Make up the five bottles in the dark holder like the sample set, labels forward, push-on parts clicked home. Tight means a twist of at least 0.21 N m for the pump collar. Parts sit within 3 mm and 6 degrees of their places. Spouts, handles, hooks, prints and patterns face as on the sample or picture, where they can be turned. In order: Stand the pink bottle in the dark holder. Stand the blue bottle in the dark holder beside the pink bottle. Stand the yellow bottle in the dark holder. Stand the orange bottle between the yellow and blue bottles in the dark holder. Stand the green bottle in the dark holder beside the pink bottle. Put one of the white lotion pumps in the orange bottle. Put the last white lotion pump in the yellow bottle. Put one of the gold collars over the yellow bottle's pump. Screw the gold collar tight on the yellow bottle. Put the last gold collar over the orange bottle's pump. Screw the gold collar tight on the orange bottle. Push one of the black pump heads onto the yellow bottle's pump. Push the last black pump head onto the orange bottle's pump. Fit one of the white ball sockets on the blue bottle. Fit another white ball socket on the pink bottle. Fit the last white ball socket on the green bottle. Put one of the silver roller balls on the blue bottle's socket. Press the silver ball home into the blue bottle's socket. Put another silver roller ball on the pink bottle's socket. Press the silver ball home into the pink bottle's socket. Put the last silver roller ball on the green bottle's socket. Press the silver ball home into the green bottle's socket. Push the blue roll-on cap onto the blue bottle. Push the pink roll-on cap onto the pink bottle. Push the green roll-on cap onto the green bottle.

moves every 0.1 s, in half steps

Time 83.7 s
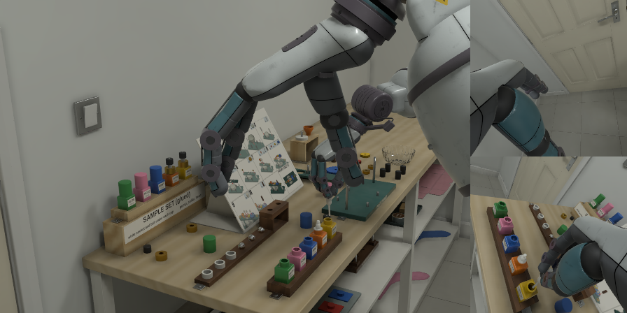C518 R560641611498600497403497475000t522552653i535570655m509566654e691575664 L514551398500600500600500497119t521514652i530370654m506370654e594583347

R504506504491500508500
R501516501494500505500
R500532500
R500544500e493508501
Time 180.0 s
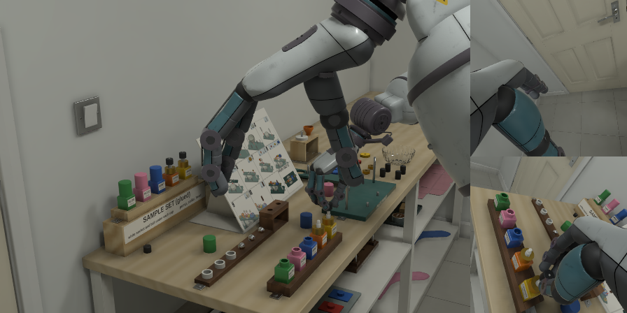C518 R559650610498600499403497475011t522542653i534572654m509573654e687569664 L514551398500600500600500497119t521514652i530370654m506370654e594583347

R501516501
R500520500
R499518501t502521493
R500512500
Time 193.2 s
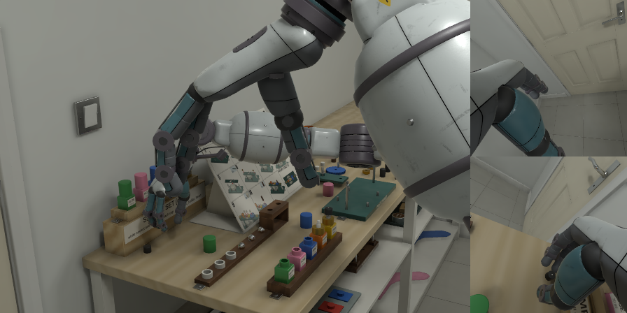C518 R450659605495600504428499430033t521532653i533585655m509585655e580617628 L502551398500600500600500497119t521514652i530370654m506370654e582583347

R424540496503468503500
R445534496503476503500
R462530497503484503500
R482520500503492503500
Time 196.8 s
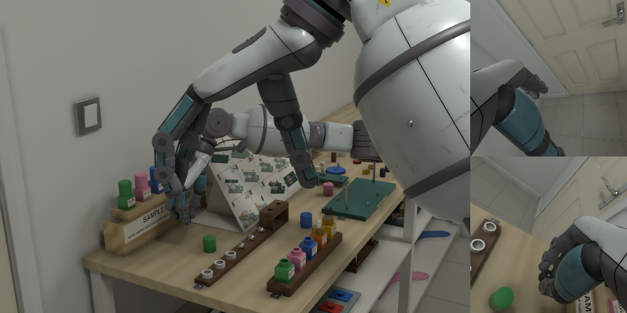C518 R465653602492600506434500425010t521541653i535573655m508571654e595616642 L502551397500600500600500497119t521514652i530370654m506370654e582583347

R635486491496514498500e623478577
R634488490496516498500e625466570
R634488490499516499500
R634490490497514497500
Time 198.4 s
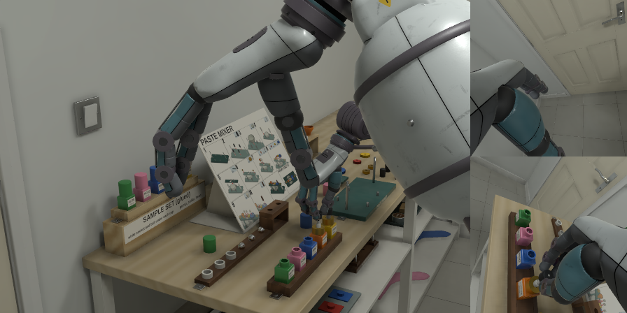C518 R550649596494600507413499451011t521541653i533573655m509571654e670571664 L502551397500600500600500497119t521514652i530370654m506370654e582583347

hold
R503500503499500499500t504521493i498488496m500493497
R504502504497500497500t504523492i498487496m500491497
R504510504i498486495m500491496
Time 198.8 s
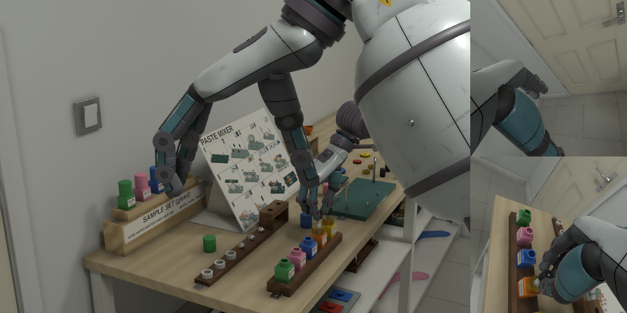C518 R551649596496600506413499451010t522542653i534573655m509571654e671570664 L502551397500600500600500497119t521514652i530370654m506370654e582583347

R501516501
R500520500m499491496
R500516500
R500512500
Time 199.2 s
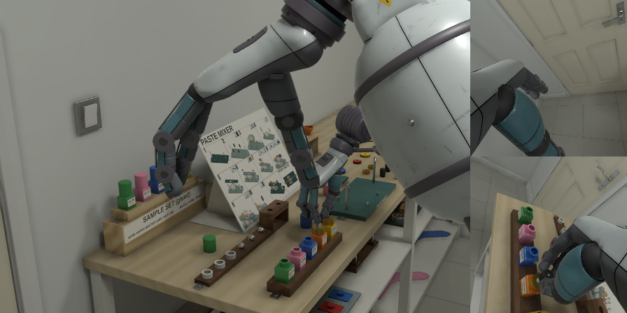C518 R551652596496600506413499451009t521542653i535573655m509571654e670570664 L502551397500600500600500497119t521514652i530370654m506370654e582583347

hold
hold
hold
R500514500
R500520500
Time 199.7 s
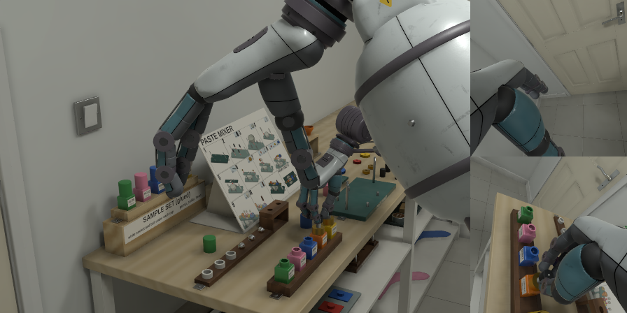C518 R551652596496600506413499451009t521542653i535573655m509571654e670571664 L502551397500600500600500497119t521514652i530370654m506370654e582583347

R500524500
R499526501
R499528501
R500532503t503522492i497488496m499491496
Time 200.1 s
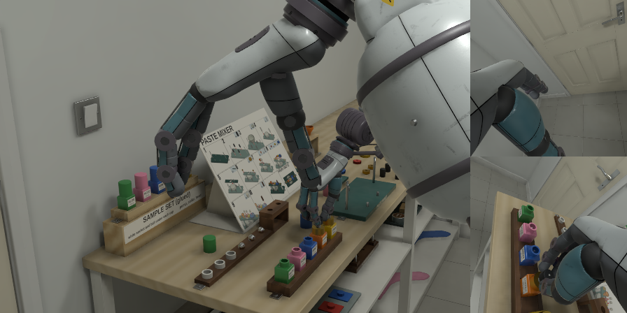C518 R551654596495600506413499451009t521542653i534572654m509570654e670571664 L502551397500600500600500497119t521514652i530370654m506370654e582583347

R500532503
R500532503
hold
hold
R500516503t505533488i497484494m500487494
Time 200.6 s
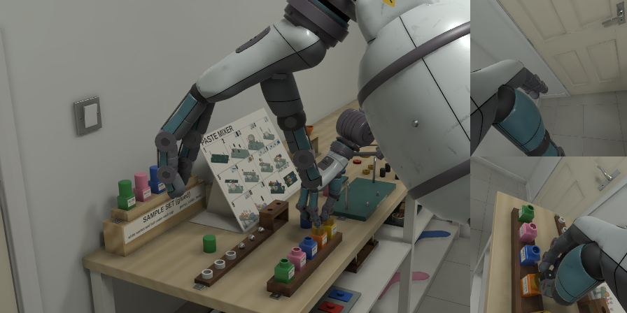C518 R551654596495600506413498451009t520541652i534572654m508570653e669571664 L502551397500600500600500497119t521514652i530370654m506370654e582583347

R500502503t504527490i497487495m500489495
R499502501t501509497i499495498m500496498
Rt500499500i499500500m499500500
Rt500499500
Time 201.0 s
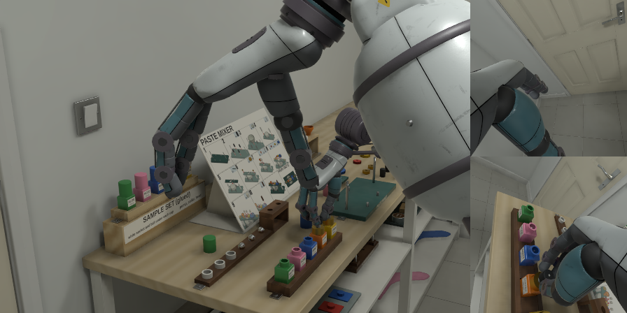C518 R550653596496600506413499451011t520540653i534573655m508571653e670571664 L502551397500600500600500497119t521514652i530370654m506370654e582583347

R501502501t500499500i500501500m500501500
hold
Rt500498500i500503500m500503500
Rt500493500i500509500m500510500
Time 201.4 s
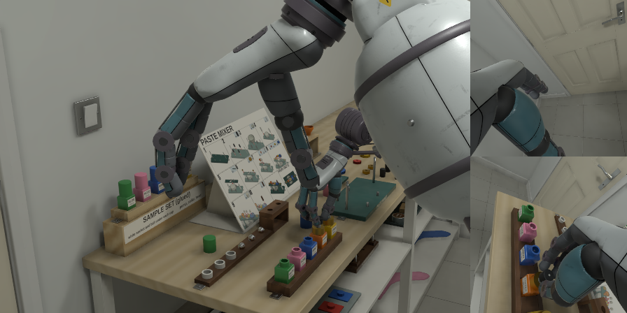C518 R551654597496600506413499451015t520538653i534575655m508572653e670571664 L502551397500600500600500497119t521514652i530370654m506370654e582583347

R500502500t501489500i500514499m500516500
Rt501490500i499513499m501514500
Rt501495500i500506500m501507501
hold
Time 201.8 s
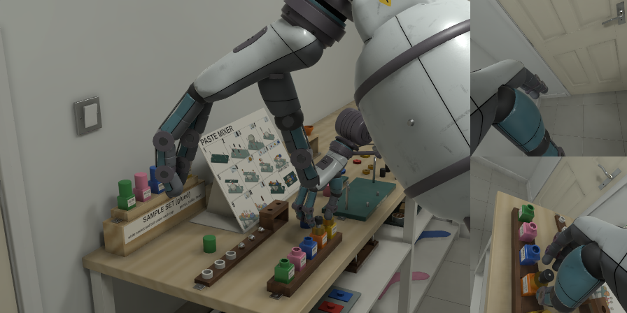C518 R551654597496600506413499451041t521528653i534589654m509588654e670571664 L502551397500600500600500497119t521514652i530370654m506370654e582583347

R500502500499502499500t500501501i500499501
R499504501493516495500
R499512501488526492500
R499526501492522494500
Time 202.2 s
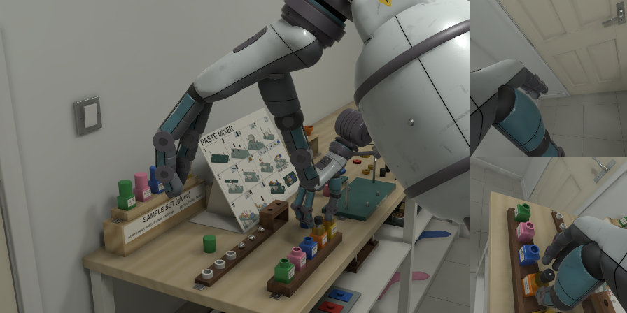C518 R551655597499600502409500459039t521528654i534588655m509588654e669571664 L502551397500600500600500497119t521514652i530370654m506370654e582583347

R500536500t500503500i500497500m500499500
R500526500500502500500t500506500i500494500m500495500
Rt500506500i500494500
Rt500506500i500494500m500495500
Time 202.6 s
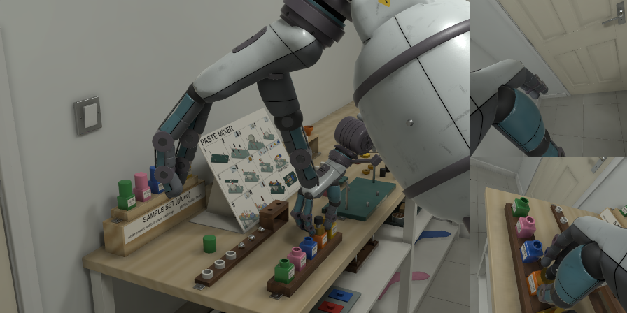C518 R551660597501600500407501463030t521533654i534583655m509584654e668573664 L502551397500600500600500497119t521514652i530370654m506370654e582583347

R501500501500500500500t500505500i500494500m500495500
Rt500500499i500496499m500495500
Ri500499499m500495500
Rt501510498i499494499m500498499
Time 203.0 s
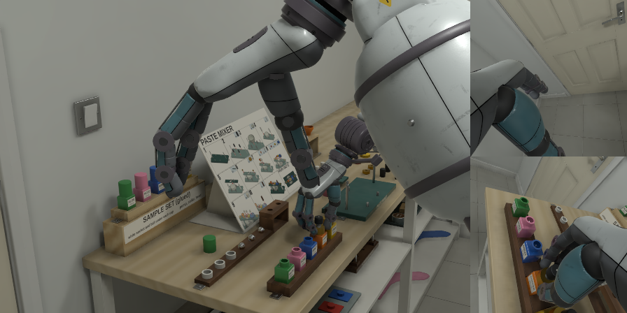C518 R551660597501600500407500463026t521534653i534579655m509579655e668572664 L502551397500600500600500497119t521514652i530370654m506370654e582583347

Rt502526493i498488497m500493496
Rt503531490i498485496m499490495
R500500500500502500500t503528491i498485495m499489495
R499500499500510500500t503529490i497483494m499488495
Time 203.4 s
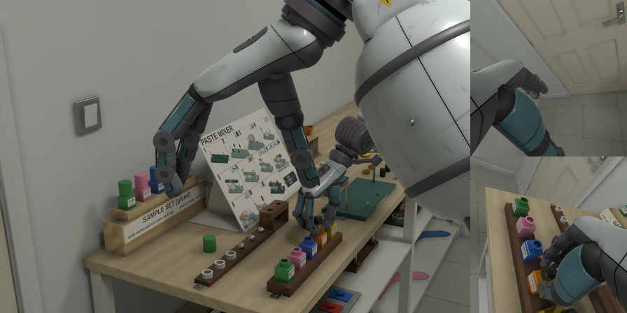C518 R551660597501600500407501464021t521538653i534579655m509580654e668572664 L502551397500600500600500497119t521514652i530370654m506370654e582583347

R499500499500518500500t503532488i497482493m500486494
R500500500500522500500t504536486i497480493m500485494
R500500500500522500500t506537485i497480493m499484493
R500500500500524500500t506535487i496482494m499485494
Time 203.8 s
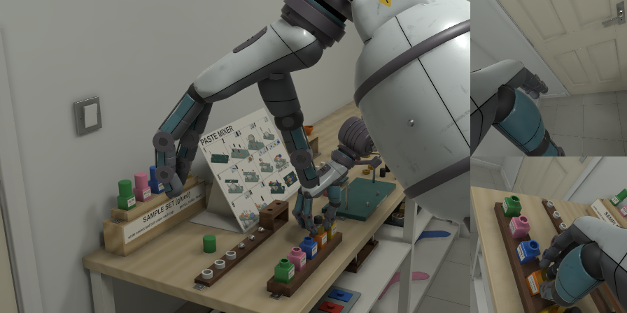C518 R551660597501600500403501477020t519538653i535577654m509580654e668573664 L502551397500600500600500497119t521514652i530370654m506370654e582583347

R500500500501524501500t506528490i497486495m499488495
R500500500501524501500t507528490
R500502500500524500500t509532488i497484495m499485494
R499502501500524500500t511535486i496483494m499482493
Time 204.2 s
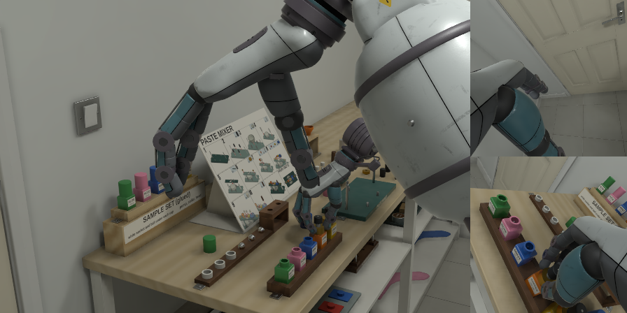C518 R551660596501600500400501494020t516538653i535576654m509581654e667574665 L502551397500600500600500497119t521514652i530370654m506370654e582583347

R499502501500524500500t512537485i496482494m499481492
R499502501500524500500t514537485
R500502503500526500500
R500502503500526500500
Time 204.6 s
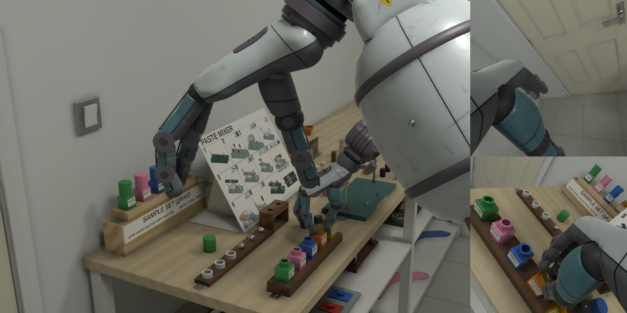C518 R551660596500600499400501509019t514539652i535575654m509581654e665577665 L502551397500600500600500497119t521514652i530370654m506370654e582583347

R500502503500526500500t517537485
R501502501501526499500
R501502501501524499500
R500502500500516500500t519537485i495481492
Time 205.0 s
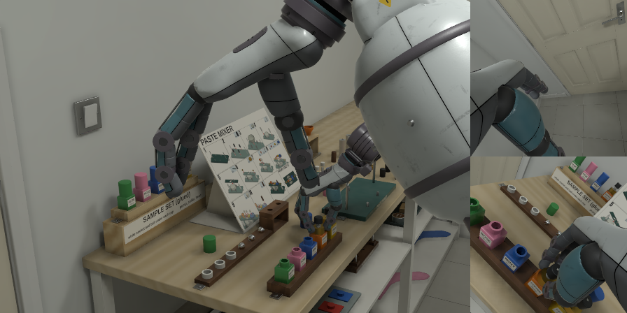C518 R551660596500600500403501524019t514539652i536576655m509580654e662580665 L502551397500600500600500497119t521514652i530370654m506370654e582583347

hold
hold
Rt516529490i496486495m499486494
Rt506510498i498495499m500495499
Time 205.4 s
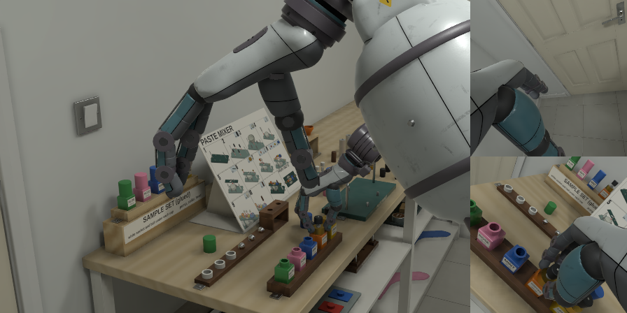C518 R551660596500600499404500527019t514539652i536576654m508580654e661580665 L502551397500600500600500497119t521514652i530370654m506370654e582583347

Rt500499500i500500501m501500500
Ri500501500m500501500
Rt501500500
Rt502500500i500501499m500501500
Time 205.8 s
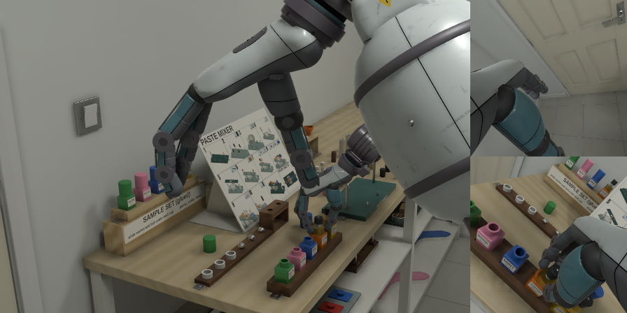C518 R551660596500600500404500528023t512536652i536578655m509581654e661581665 L502551397500600500600500497119t521514652i530370654m506370654e582583347

Rt502498500i500502500m500503500
Rt504493500i499507499m500506500
Rt507489500i499510499m500509500
Rt506493501i498508500m500506500
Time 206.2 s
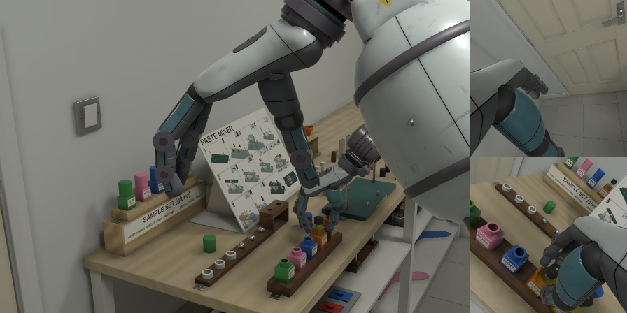C518 R551660596500600500404500528036t517530652i535585654m508588654e661581665 L502551397500600500600500497119t521514652i530370654m506370654e582583347

Rt504498500i499503500m500502500
Rt502501500m500499500
R500496500t501501500i499499500m500498500
R500482500
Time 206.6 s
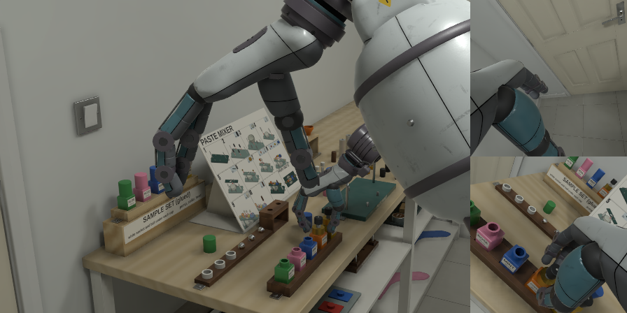C518 R551660596500600500404500528041t521528653i534588654m509589654e661581665 L502551397500600500600500497119t521514652i530370654m506370654e582583347

R499460499
R490432498
R478414496
R447418492500496500500
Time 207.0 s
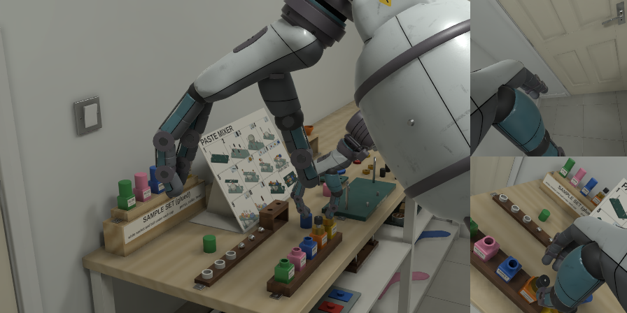C518 R549647596500600500404500528040t521528653i533588654m509588654e661580665 L502551397500600500600500497119t521514652i530370654m506370654e582583347

R416438487i500499500m501499500
R390482483500494500500t501503500e389586490
R381520481501494501500t501513498i500494499m500494498
R381550481503494503500t500501500i500499500m500499500
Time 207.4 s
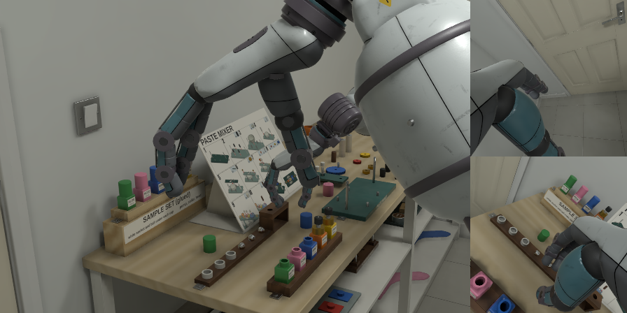C518 R529641593500600499403500525034t522532653i533586654m509586654e642595664 L502551398500600500600500497119t521514652i530370654m506370654e582583347

R389562482503494503500t501508498i500496499m500495499
R393570483503494503500t500495501i500502501m500502501
R396572483501494504500
R404570487e434552465
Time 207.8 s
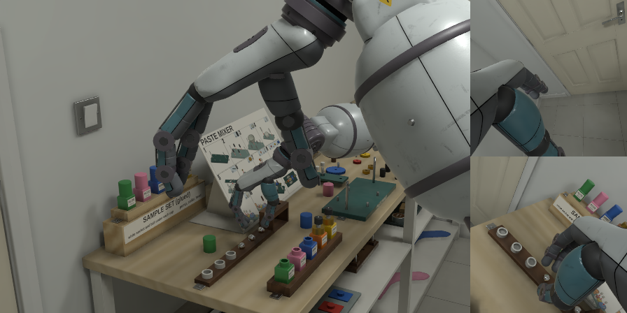C518 R507654589500600500402500520033t522532653i533586655m509585654e623611657 L502551397500600500600500497119t521514652i530370654m506370654e582583347

R420562489501496504500
R445550493
R469540496t500499500
R486522499
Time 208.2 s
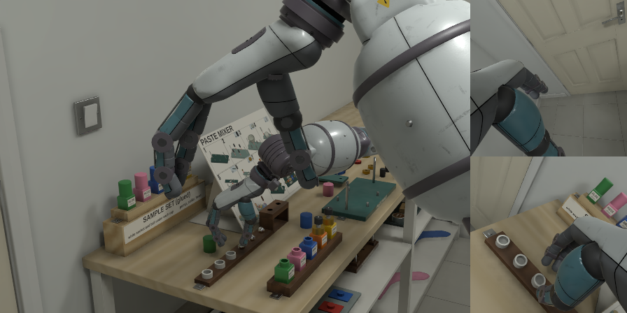C518 R494665588499600500402499519035t522530653i533586655m509586654e614617652 L502551397500600500600500497119t521514652i530370654m506370654e582583347

R496510498
hold
hold
R501512501
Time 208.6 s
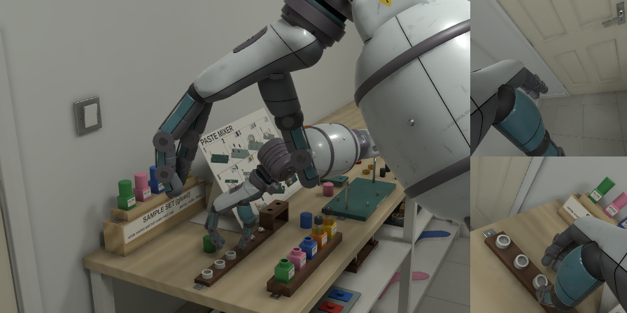C518 R493666587498600501402498519036t521530653i533586655m509586654e614618651 L502551397500600500600500497119t521514652i530370654m506370654e582583347

R501524501500498500500
R500532503
R500528503t500501500i500498500m500499500
R500520500t500504500i500494500m500496500
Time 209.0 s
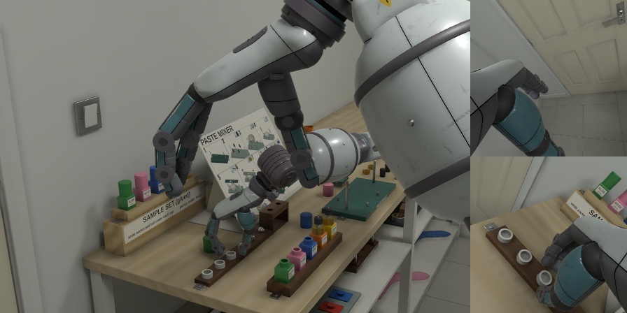C518 R494671588498600501402498518035t521530653i533586655m509586654e615620651 L502551397500600500600500497119t521514652i530370654m506370654e582583347

R500514500
Rt500504500i500494499m500496500
Rt500503500i500494500m500496500
Rt500503500m500496500
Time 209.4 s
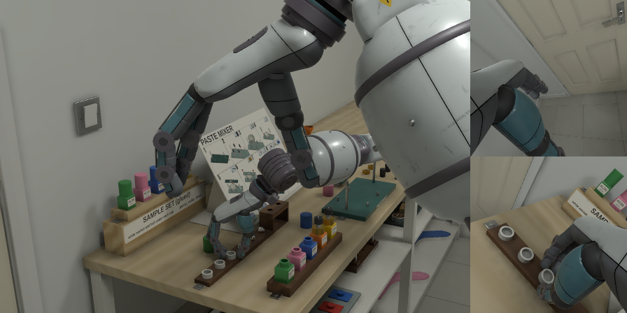C518 R493673588498600501402498518025t522535653i534579655m509581654e615620651 L502551397500600500600500497119t521514652i530370654m506370654e582583347

Rt499500500i500495500m500496500
Rt500498500i500493499m500496500
Ri500498499m500496500
R501504499m500495500
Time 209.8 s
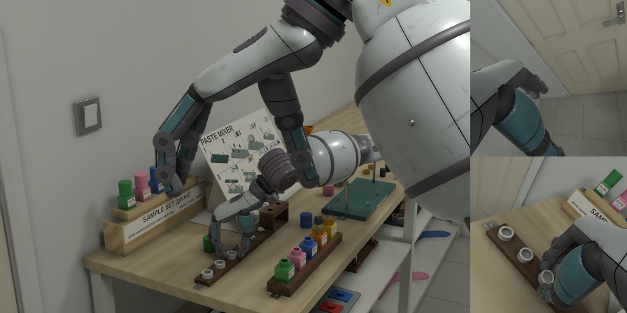C518 R493673588497600501402497518021t522534653i534575655m509576654e615620651 L502551397500600500600500497119t521514652i530370654m506370654e582583347

Rm500495500
Rt500504500i500497500m500499500
Rt500509498i499495499m500498498
Rt501513497i499493498m499496497
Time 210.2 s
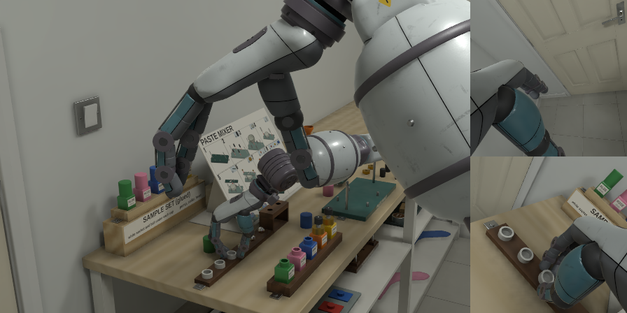C518 R493673588497600501402497518020t522535653i534575655m509575655e615620651 L502551397500600500600500497119t521514652i530370654m506370654e582583347

R503502500m499495498
R501498501i499492498m500494498
R500488500m500494498
R501472499
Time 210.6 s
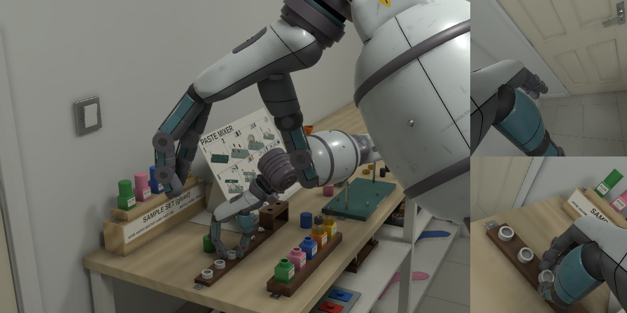C518 R493672588498600501402498518017t521537653i534574655m509574654e615620651 L502551397500600500600500497119t521514652i530370654m506370654e582583347

R514456498500496500500t501511498
R536448498500486500500t501507499i499495499m500496499
R561448493500474500500m500497499e548450532
R584452492499466499500t501509498i499495498e573440542
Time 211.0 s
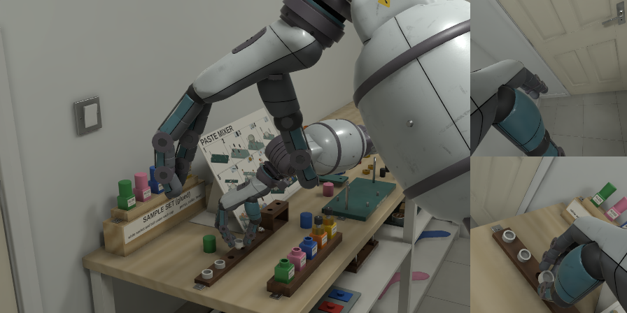C518 R500663587498600501400497509017t521536653i534573655m509574654e620614655 L502551397500600500600500497119t521514652i530370654m506370654e582583347

R598458490499460499500t501510497m500496498e583432541
R604466490499456499500t501512497i498494498m500495498
R605470488499456499500
R605474488499456499500
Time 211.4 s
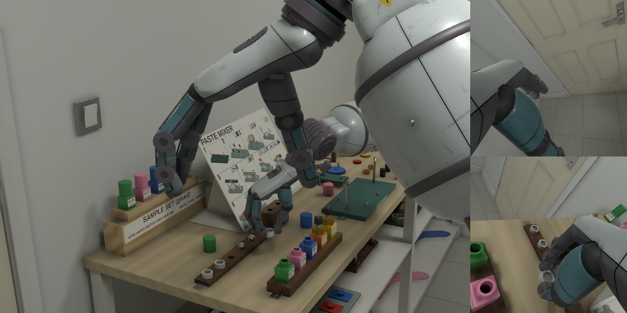C518 R520655585497600500402497480017t521536653i534574655m509574654e638600662 L502551397500600500600500497119t521514652i530370654m506370654e582583347

R598480490499458499500
R588486490497462497500
R568496492497472497500
R546506494497480497500
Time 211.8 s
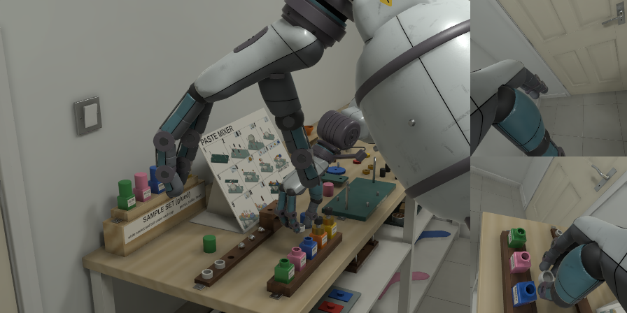C518 R538652583497600500411498455017t521536653i533574655m509574654e653588665 L502551397500600500600500497119t521514652i530370654m506370654e582583347

R524512497499488499500
R510506499
Rt501508498i499495498m499497499
R500500500
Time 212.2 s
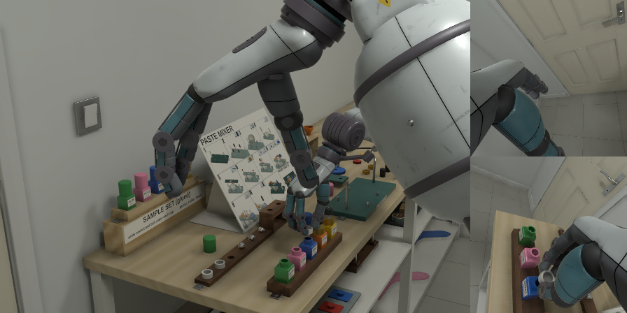C518 R542653582498600499413498451017t521536653i533574655m509574654e655586665 L502551397500600500600500497119t521514652i530370654m506370654e582583347

hold
R500502500499500496500
R500504500498500491500
R500508500498500491500
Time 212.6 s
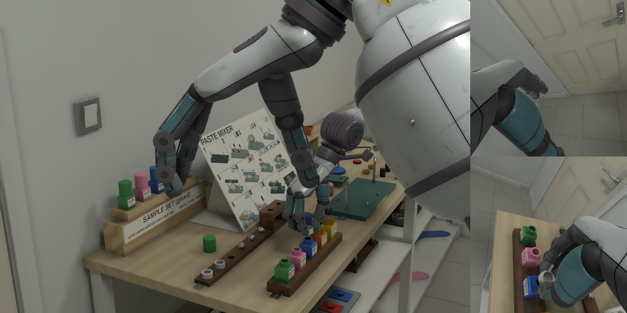C518 R542653582501600498413500451017t521536653i533574655m508574654e654587665 L502551397500600500600500497119t521514652i530370654m506370654e582583347

R500514500
R500518500500500497500
R500518500
R500514500
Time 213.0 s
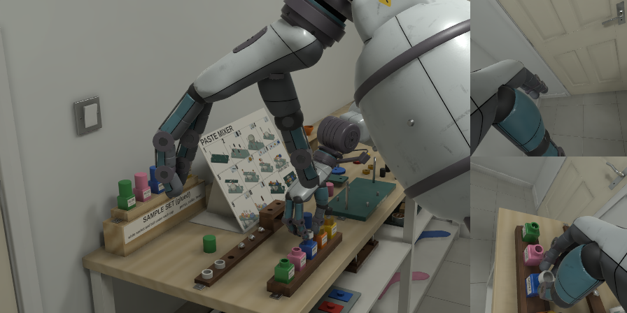C518 R542657582504600498413502451017t521536653i533574655m508574654e653588665 L502551397500600500600500497119t521514652i530370654m506370654e582583347

R500508500
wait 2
Rt501504499i500497499m500499499
Rt500499500i500499500m500499500
Ri500501500m500501500
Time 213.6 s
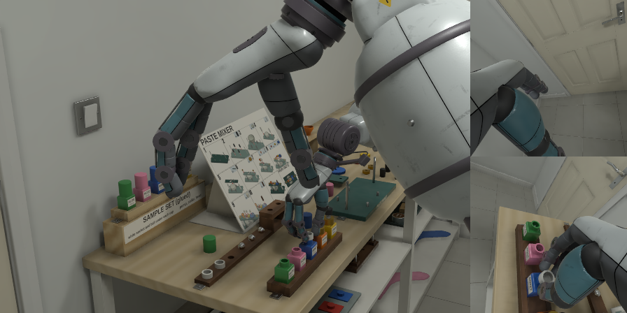C518 R542657582503600498413502451020t521535653i534575655m509575654e653589665 L502551397500600500600500497119t521514652i530370654m506370654e582583347

hold
Rt500499500i500501500m500502500
Ri500502500m500502500
Rt500495500i500506500m500506500
Rt500495500i500509500m500508500
Rt500497500i500507500
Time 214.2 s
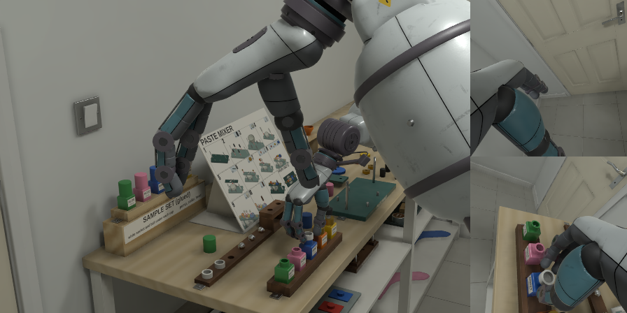C518 R542658582503600498413502451032t521530653i534582655m509582654e653589665 L502551397500600500600500497119t521514652i530370654m506370654e582583347

hold
R500490500t501502500
R496472498500502500500
R476460497499508501500
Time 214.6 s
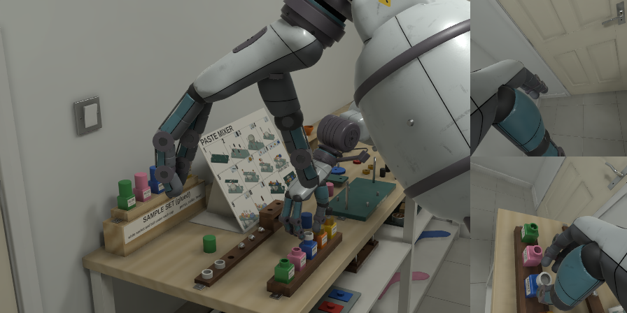C518 R542655582503600498413502451033t521531653i534584655m509584654e653588665 L502551397500600500600500497119t521514652i530370654m506370654e582583347

R448458493500520503500
R418474490501530501500t500498500i500502500m500502500
R394496487501538501500e401570479
R385520486503540503500
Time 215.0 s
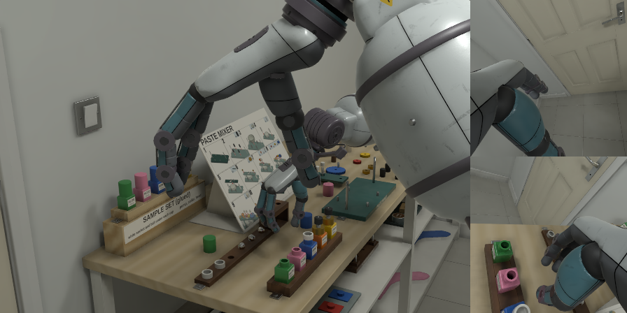C518 R527650580502600497405501468035t521530653i534586655m509586654e640598663 L502551397500600500600500497119t521514652i530370654m506370654e582583347

R382530485504542504500
R387538486504542504500
R387540486504542504500
R394542487504540504500
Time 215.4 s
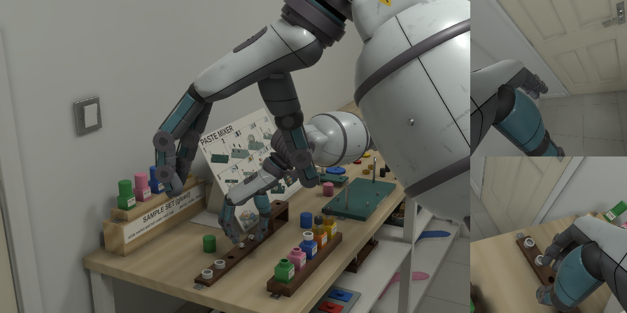C518 R501658578500600499400500501036t521530653i534586655m509586654e618613654 L502551397500600500600500497119t521514652i530370654m506370654e582583347

R404544487504534504500e416552446
R427540491503526503500
R452534495503518503500
R476524497503510503500
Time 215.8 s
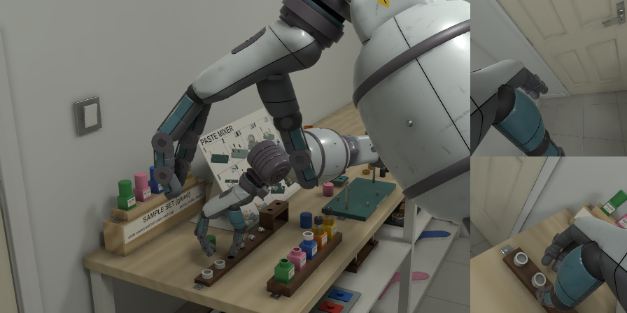C518 R487665576499600500402499517036t521530653i534586655m509586654e604622645 L502551397500600500600500497119t521514652i530370654m506370654e582583347

R490514498
hold
hold
hold
R501512499
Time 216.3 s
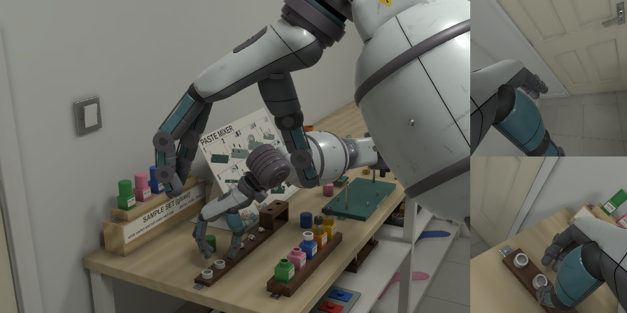C518 R487666576498600501402498518036t521530653i534586655m509586654e604623644 L502551397500600500600500497119t521514652i530370654m506370654e582583347

R503522500
R501528501499500501500
R500526500t500502500i500498500m500499500
R500522500t500505500i500495500m500496500
